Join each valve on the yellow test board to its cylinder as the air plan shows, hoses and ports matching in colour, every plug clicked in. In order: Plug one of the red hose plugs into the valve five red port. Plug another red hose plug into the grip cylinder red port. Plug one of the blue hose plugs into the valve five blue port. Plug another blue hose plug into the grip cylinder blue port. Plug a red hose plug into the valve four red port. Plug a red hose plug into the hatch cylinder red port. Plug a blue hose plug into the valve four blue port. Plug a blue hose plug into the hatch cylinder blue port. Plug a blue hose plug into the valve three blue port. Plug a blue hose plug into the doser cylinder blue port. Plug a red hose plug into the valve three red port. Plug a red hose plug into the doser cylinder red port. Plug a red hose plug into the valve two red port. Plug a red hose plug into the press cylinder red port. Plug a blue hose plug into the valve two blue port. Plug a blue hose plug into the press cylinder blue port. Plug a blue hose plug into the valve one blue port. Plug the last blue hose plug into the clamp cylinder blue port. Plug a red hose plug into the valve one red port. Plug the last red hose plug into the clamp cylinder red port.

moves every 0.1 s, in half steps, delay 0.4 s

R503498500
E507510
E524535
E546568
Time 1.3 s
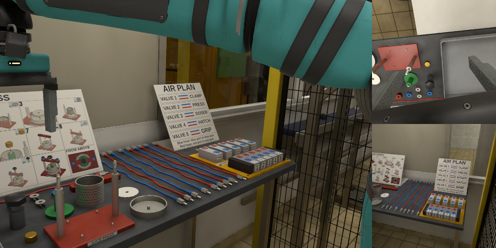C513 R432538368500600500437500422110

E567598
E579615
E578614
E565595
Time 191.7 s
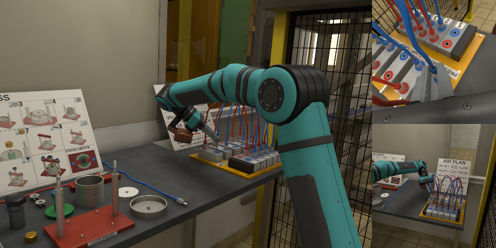C513 R532578524578563499495505400012

R502508496500500502500
R500508496
R500512496
R500510498
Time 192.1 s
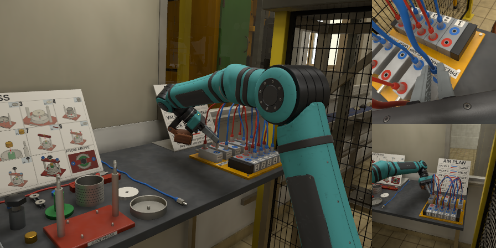C513 R532580524577564497494504400012

hold
hold
hold
R500506498498500500500
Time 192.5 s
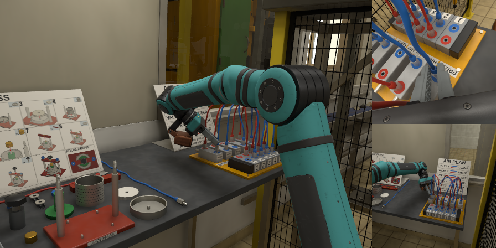C513 R532582524577564498494504400012

R500510500
R500516500498500500500
R502518498
R502522498
R502524498
hold
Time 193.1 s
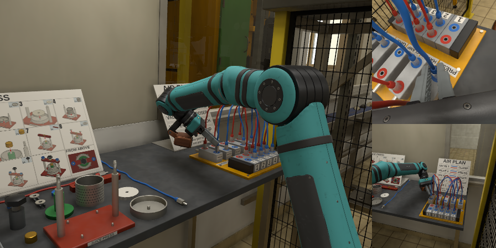C513 R532583524577564497494503400012

R502512500
R502500498
R502492498
R502490498500500502500
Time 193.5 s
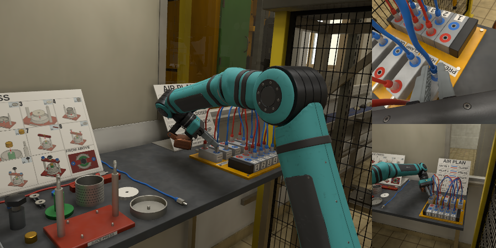C513 R532585524578563497494503400012

hold
hold
R500496496500500500500
hold
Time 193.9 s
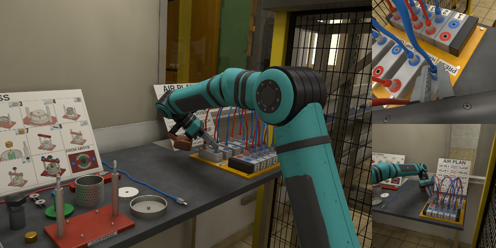C513 R532585524577564497494502400012

hold
hold
R500496498500500500500
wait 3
R500496498500500500510
R500496498500500500507
hold
hold
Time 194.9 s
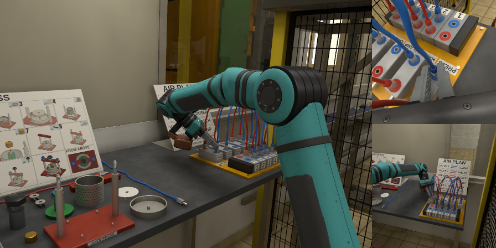C513 R532585524576565497494501400012

hold
R490484497502500498500
R472464498
R446448499502504500500
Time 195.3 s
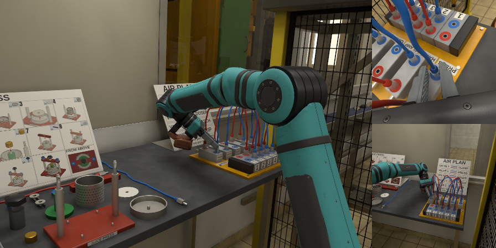C513 R532585524576565496494501400019

R426440500502508502500
R408440502505510508500
R398440500511508513500
R393444494518508520500
R393446482521508524500
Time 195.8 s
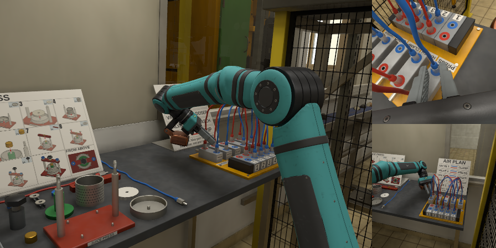C513 R526579524576564496493502400019

R412464455519516524500
R442488417511524523503
R473510389505530519500
R493522375500530516500
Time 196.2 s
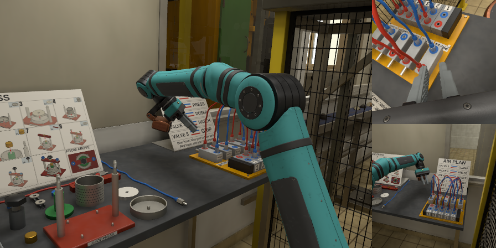C513 R506569524570572497487509401019

R500528371497532513500
R501530371495532510500
R501530371493534509500
R503530371493532508500
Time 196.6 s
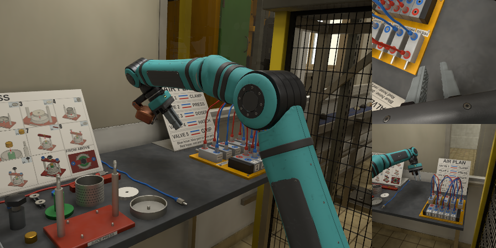C513 R496567510559581493471513405022

R504530372491532505500
R504532372490532503500
R504536374488530500500
R504538376489530498500
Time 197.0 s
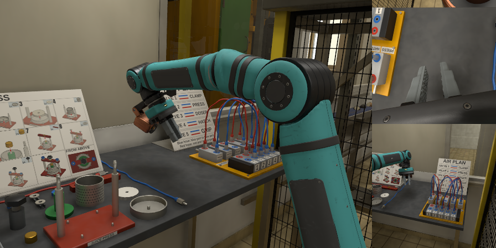C513 R496573486551584480452508413022

R504542387490526497500
R504544404493522501500
R504546428496516501500
R503546455499512501500
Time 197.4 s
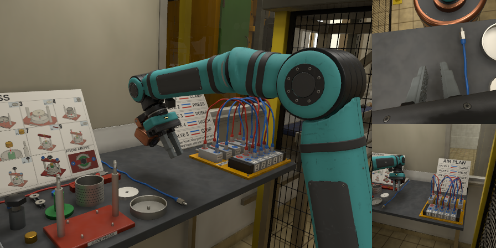C513 R497580463545582466436503423022

R502534477
R502518491
R501504496500500503500
hold
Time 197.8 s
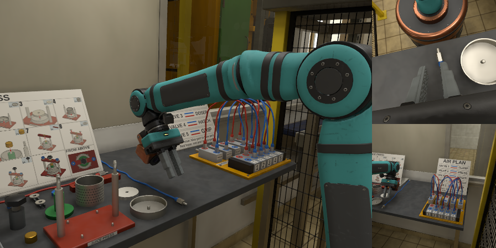C513 R497588447541581457427501432022

hold
hold
hold
hold
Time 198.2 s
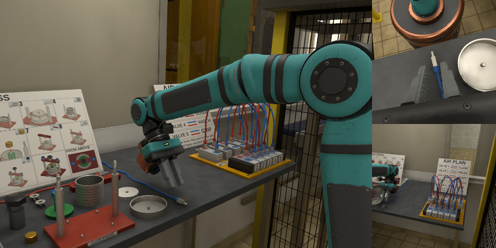C513 R497592445539581456426500433022

R503498500
hold
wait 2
R504522496500496500500
R507542493500492497500
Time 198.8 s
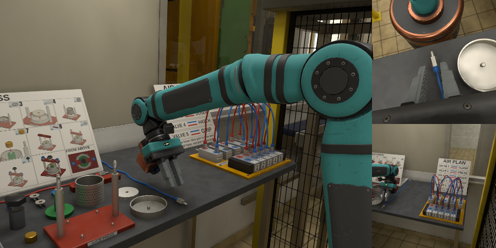C513 R497592445539581456426500433022

R508550491500490497500
R505540491500492500500
R503522494
R503508497500498500500
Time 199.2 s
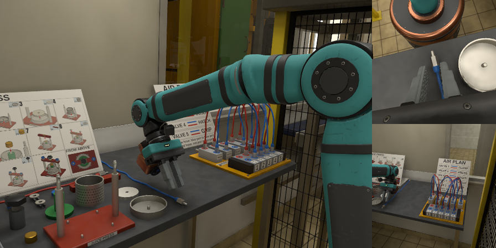C513 R498596445540581457427500431022

hold
hold
hold
R501498499500500500478
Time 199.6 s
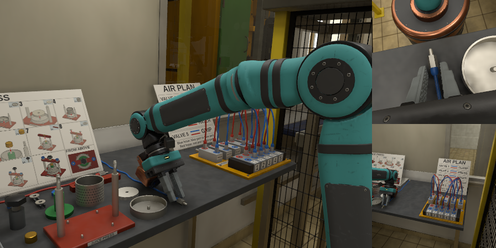C513 R498601444542580458430500429022

hold
hold
hold
hold
hold
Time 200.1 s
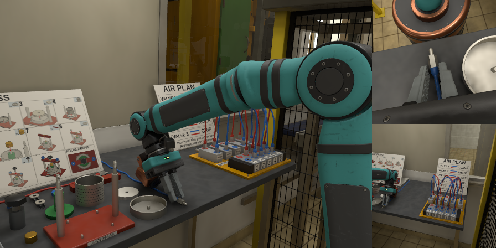C513 R498601444543580458430500429012

R503476500504500504500
R507452504510500510500
R521432516517500517500
R536432529522500523500
R549436539527500524500
R556440543529500527500
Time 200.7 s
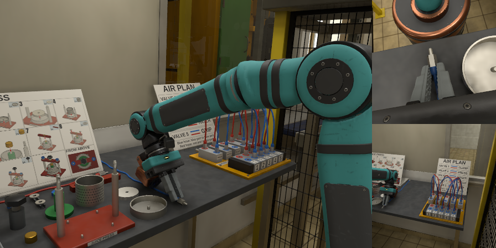C513 R498599444542581459430500429012

R558442544531500528500
R559442546530500530500
R561444547531500528500
R561444547531500528500
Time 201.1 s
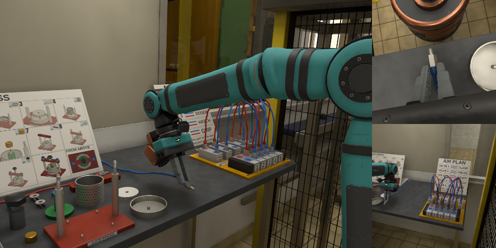C513 R505587450529591472430500429012

R559444545531500528500
R559444545530500530500
R561446547531502528500
R561452547532502530500
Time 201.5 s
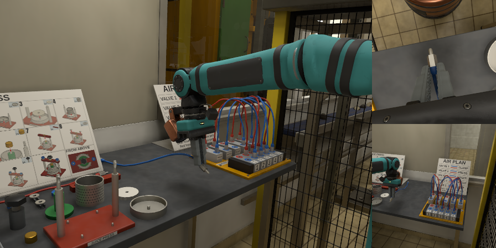C513 R516577459511599490429500429012

R561464549533502530500
R561478552533500529500
R561496557530500529500
R563508562530500529500
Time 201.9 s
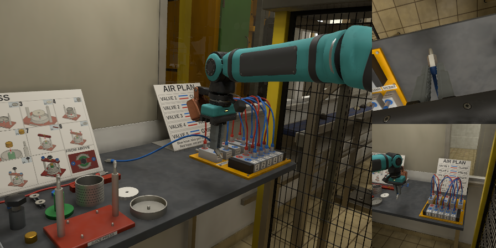C513 R527567468492599508429500430012

R561516563530500529500
R561518563531502528500
R563520562531502528500
R563520562531502528500
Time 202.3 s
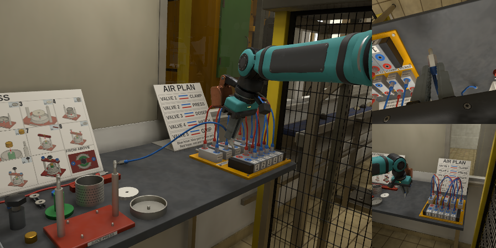C513 R538564478473593527429500430012

R561522563530502529500
R557526564529502528500
R545538563524502524500
R526546559519502515500
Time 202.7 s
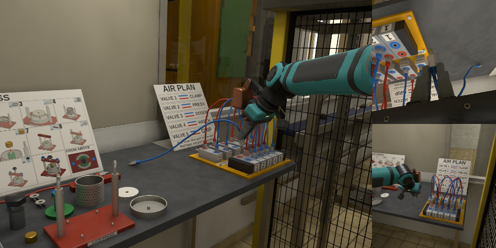C513 R550567490457579544429500430011

R506546545
R496538533
R493522516501500501500
R497508506
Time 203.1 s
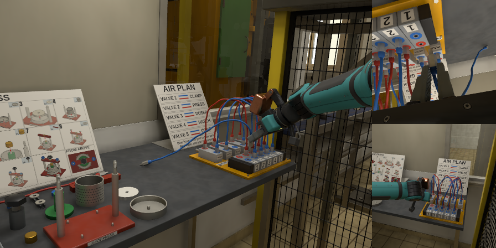C513 R559573502446563556428500431011

hold
hold
hold
hold
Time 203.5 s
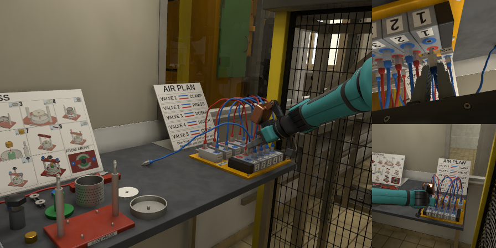C513 R559580508445560558428500431012

hold
hold
R498496496
hold
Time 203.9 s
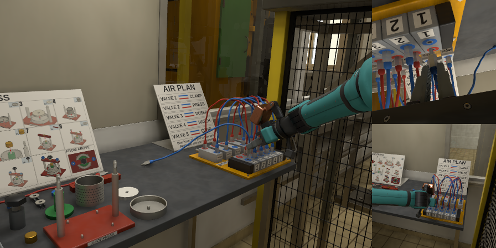C513 R559580508445560558428500431012

hold
hold
hold
R501504496500500497500
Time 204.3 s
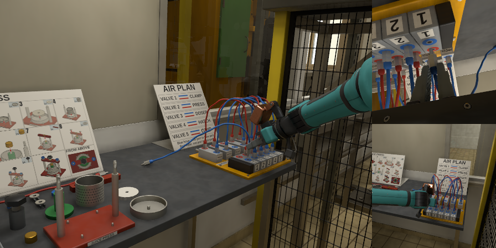C513 R559580508445560558428500431012

R501510496501500493500
R501510496
R501506499
R501508499499500499500
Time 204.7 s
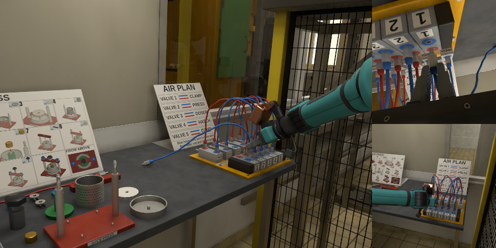C513 R559580508445560558428501431012

R500512497
R500510497
hold
R500502497
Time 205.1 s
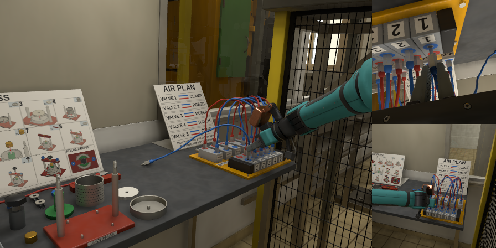C513 R559582508447562558428503431012

hold
hold
R500506497503500500500
R500512497
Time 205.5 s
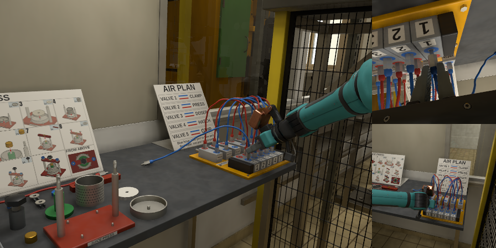C513 R559584508447562558428503431012

R500518497503500500500
R500520497
R500522497
R500524500
R500522500
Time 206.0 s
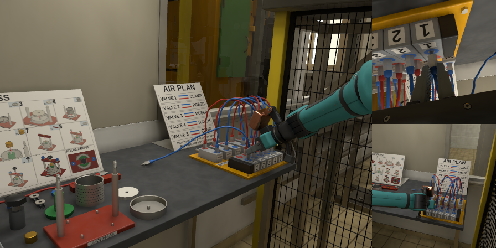C513 R559585508446560559428504431012

R500514500
R500504500
R500494500
R500492500
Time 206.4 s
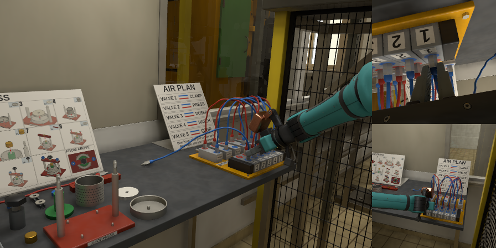C513 R559586508446559560428504431012

hold
hold
R500496497500500500500
hold
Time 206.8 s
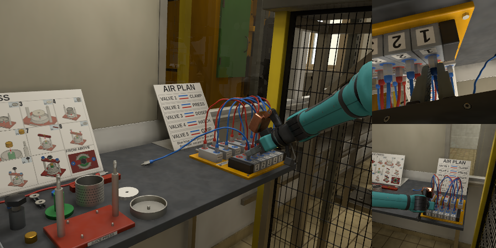C513 R559586508447561558428503431012

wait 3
R500496497500500500510
R500496497500500500507
hold
hold
R506490491503500500500
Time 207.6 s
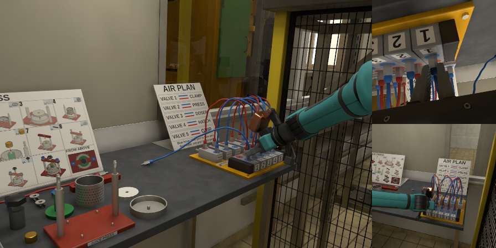C513 R559586508447562558428503431018

R515470479504500501500
R513450460503496500500
R495438445500488497500
R464436437497480492500
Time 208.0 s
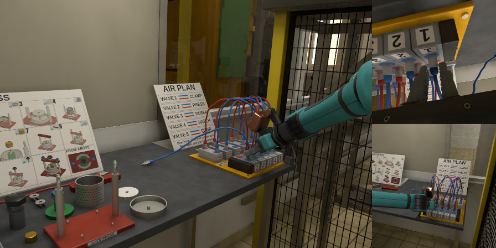C513 R559586508447562558428504431019

R434440436496474490500
R412446439495470488500
R401454447493468488500
R393464465493466488500
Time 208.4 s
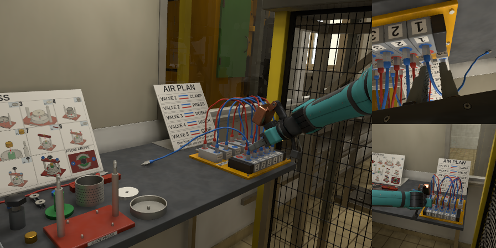C513 R558576499444562555433505426019

R390478495494466487500
R390492522493466488506
R391504542494466489500
R394508551493468490500
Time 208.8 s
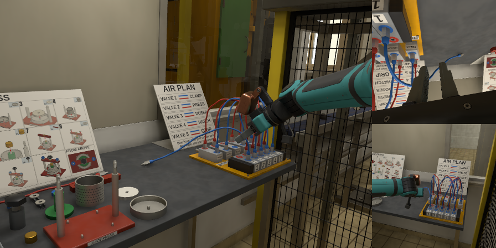C513 R541567489440569542449507414019

R396510552494470491500
R395514552495470491500
R395518548495470491500
R395526543495470489500
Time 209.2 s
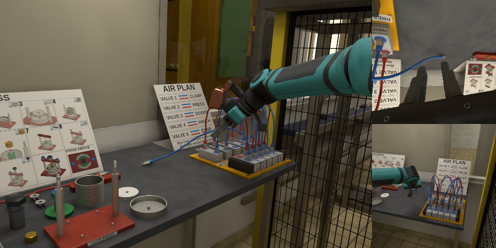C513 R520567496439575526468507405025

R397534536494470489500
R399542531495470491500
R400548528495470490500
R407550524496472492500
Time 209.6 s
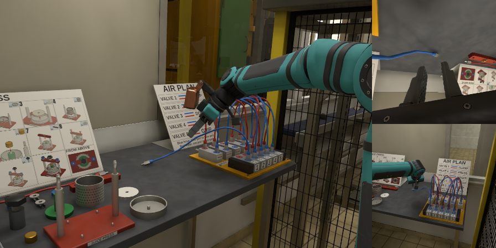C513 R501571505441580512487505401025

R420548520496476492500
R439544516496482494500
R461542508498488496500
R479534503
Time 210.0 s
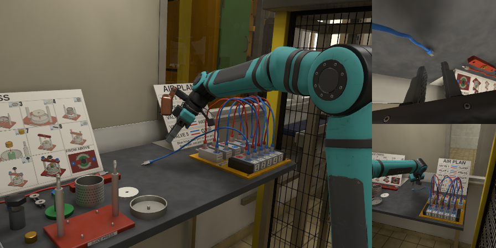C513 R482580511446584498507502400025

R492518501
hold
hold
R498514498500504502500
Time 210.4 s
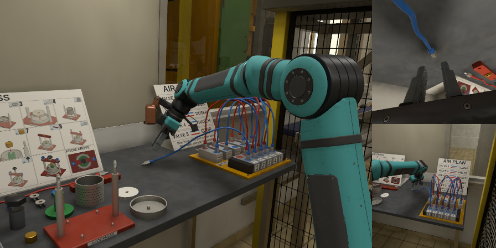C513 R473589514450586492516500401025

R496530497499510504500
R496540497499512506500
R496538497499512506500
R496532498500512504500
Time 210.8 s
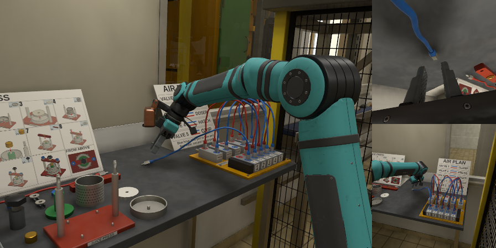C513 R473590514449586492515500401025

R496524498500510504500
R498512496
hold
hold
